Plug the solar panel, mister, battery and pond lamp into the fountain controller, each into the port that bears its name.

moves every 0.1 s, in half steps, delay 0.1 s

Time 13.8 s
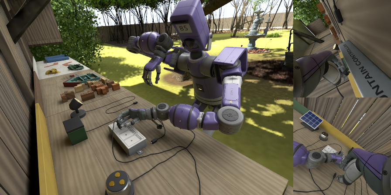C528 R504570430500600500420500440023t515527624i521566625m504566625r488567622e477528504 L459610393421515441560500420009t516463623i521439625m505439625r488445622e577594368

L500508500
hold
hold
L500506500t502479491i499514495m500508497
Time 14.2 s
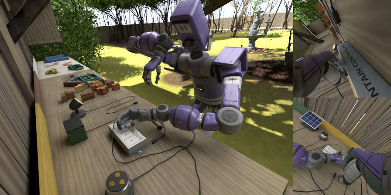C528 R504570430500600500420500440023t515527624i521566625m504566625r488567622e477528504 L459612393421514441560500420009t516463623i521439625m505439625r488445622e578596369

L501506502t502481493i499513496
L502506504t502483494i500512496m500507497
L505506504t502485495i500511497
L506504503t502485495i500510497m500506498
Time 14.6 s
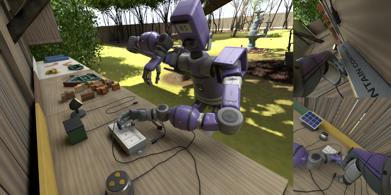C528 R504570430500600500420500440023t515527624i521566625m504566625r488567622e477528504 L459612394421514441560500420010t515464624i521439625m505439625r488445622e578596369

L506504503t502485495
L505504504t502486495i500509497m500505498
L504504503
hold
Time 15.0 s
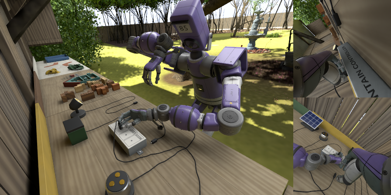C528 R504570430500600500420500440023t515527624i521566625m504566625r488567622e477528504 L460612394421514441560500420010t515464624i521439626m504439625r488445622e578596369

L500504500i499509497
hold
Lt502487496
hold
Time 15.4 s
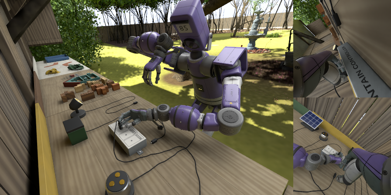C528 R504570430500600500420500440023t515527624i521566625m504566625r488567622e477528504 L460612394421514441560500420010t515464624i521439626m504439625r488445622e578596369

hold
Lt503480492i500512495m500506498
L503504501t504476490i500514494m500507497
L503508501i499515494m500508497r500501500
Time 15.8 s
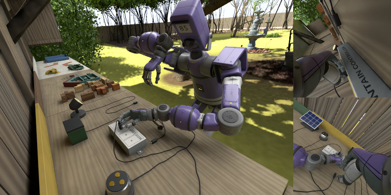C528 R504570430500600500420500440023t515527624i521566625m504566625r488567622e477528504 L460612394421514441560500420010t515464624i521440625m504439625r488445622e578596369

L503510501t504476490
L502512499
L502512499
hold
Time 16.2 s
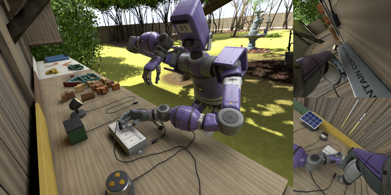C528 R504570430500600500420500440023t515527624i521566625m504566625r488567622e477528504 L460613394420514441560500420009t514464624i520439625m504440625r488445622e579597369

hold
L503512501t507466482i500522491m501511495
L503514501t508461478i500525489m501513495
L504518500t508461477m501513494r501505498e503500501
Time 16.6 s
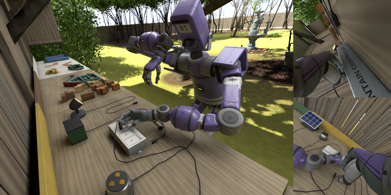C528 R504570430500600500420500440023t515527624i521566625m504566625r488567622e477528504 L461613394420514441560500420009t514463624i520439625m504440625r488445622e579597369

L504524500i499526488m501514494r501506497
L504528498t506461478r501506497
L504530498
L505530497
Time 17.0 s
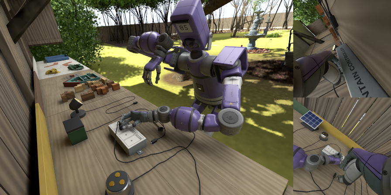C528 R504570430500600500420500440023t515527624i521566625m504566625r488567622e477528504 L461614394420513441559501420009t514463623i522439626m504439625r488446621e579598370

Lt508460477i497527488m501516493
hold
hold
R487500509509510486500 L504518498t508461478m501516493r500504498
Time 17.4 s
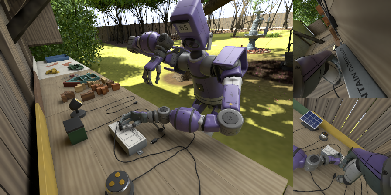C528 R504570430500600500420500440023t515527624i521566625m504566625r488567622e477528504 L461614394420512441559501419008t512463623i521439626m504439626r488446621e579599370

R472500524518518470500 L503510496t507470486i499520492m501511495r500500499
R451502550522522464500 L501502497t504491497i500506497m501502498r500493500
R436502576523522466500 L504494500t503507501i501496499m500496499r500490501
R426500592518520470500e497530589 L524484517t503510501i501495499m500495499r500488501
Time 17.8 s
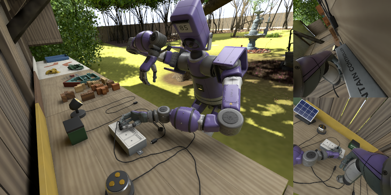C528 R499570436518598510416521451023t515527624i521566625m504566625r488567622e475531509 L461614394420514441559501419010t512463623i520439626m504438626r488445620e579598370

R423502596516516474500e503530593 L548472532498502501500t502511501
R428500596514514479500e508528581 L560456530491520505500t500506500
R429502593513512482500 L559446519484538508500r500499500
R432502587512510485500 L556444505473550509500t500499500
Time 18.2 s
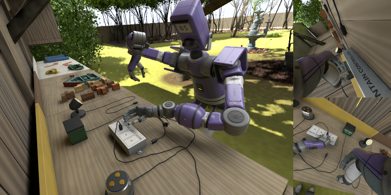C528 R483570457540590517417543466023t515527624i521566625m504566625r488567622e476538529 L469608400417512446555499416024t515473624i521434625m504434625r488433621e585594365

R438502580510508488500 L552446496462556509500m500501500
R450502564509506491500 L548454489455556505500
R464502548505504493500 L544460482452554502500
R481500524503502496500 L539468475448550500500
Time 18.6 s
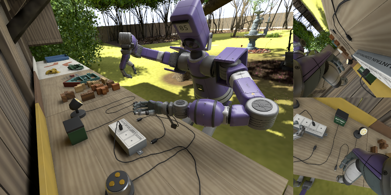C528 R470570475550584521420554475023t515527624i521566625m504566625r488567622e478544540 L480596401402497481519477405023t515472624i521434625m504434625r488433621e598578357

R495500507 L535476473444548495500
L532484470443544489500e505418497
L529488469442542487500e496430502
L526492471441542486500
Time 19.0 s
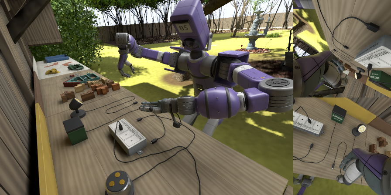C528 R468570478552583521421556476023t515527624i521566625m504566625r488567622e479545542 L489591397402500519485440421023t515472624i521434625m504434625r488433621e602558354

L524496472441540481500
L520500474440540479500
L517504476441538477500
L516506478440538475500
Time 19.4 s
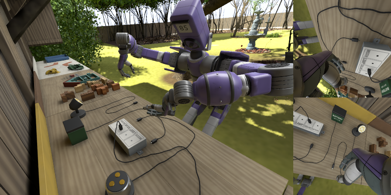C528 R468570478552583521421556476023t515527624i521566625m504566625r488567622e479545542 L495591392415529545455416469023t515472624i521434625m504434625r488433621e596542357

L515508481440536475500e448434529
L511512483439534473500e443450529
L510514484438534471500e435464531
L508518489440532470500e435476531
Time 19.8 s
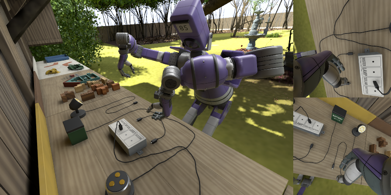C528 R468570478552583521421556476023t515527624i521566625m504566625r488567622e479545542 L499594389434560546439422515023t515472624i521434625m504434625r488433621e587533361

L506520490440530470500e431480536
L505524493439530469500e426478545
L504528495438528467500e423490547
L504532498439524469500e420502550
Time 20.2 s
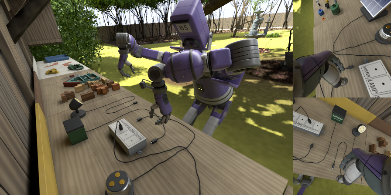C528 R468570478552583521421556476023t515527624i521566625m504566625r488567622e479545542 L502600386460588525434454560023t515472624i521434625m504434625r488433621e573528369

L502536499441522469500
L500536500448516473500
L501534502462510479500e442534537
L503538501479504486500e463544515
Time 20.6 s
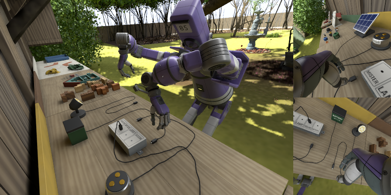C528 R468570478552583521421556476023t515527624i521566625m504566625r488567622e479545542 L503608384483598489440499580023t515472624i521434625m504434625r488433621e556530381

L501536497495496491500
L501524497
hold
hold
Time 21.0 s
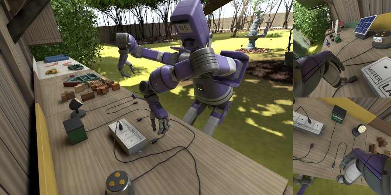C528 R468570478552583521421556476023t515527624i521566625m504566625r488567622e479545542 L504615384491598480441511580023t515472624i521434625m504435625r488433621e550537383

hold
hold
L490516494
L481534490
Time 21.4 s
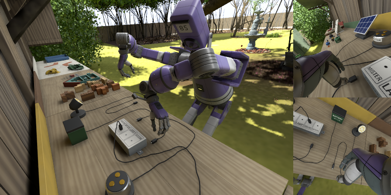C528 R468570478552583521421556476023t515527624i521566625m504566625r488567622e479545542 L504615384491598480441511580023t515472624i521434625m504435625r488433621e550537383

L480542488
L484542490501500502500t500498500i500501500m500502500r500502500
L490534494t500497499m500500501
L494526497t501488497i500505499m500502499
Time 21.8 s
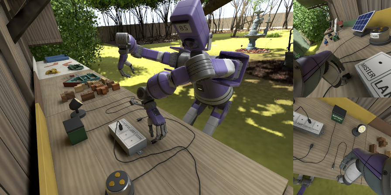C528 R468570478552583521421556476023t515527624i521566625m504566625r488567622e479545542 L500623381491598481441510580022t515472624i521434625m504435625r488434621e547543384

L497514499t500501500i500500501m500499500
Lt500493498i500504499m500503499
Lt501487496i500508498m500505499r500505500
Lt502481493i500511496m500507498
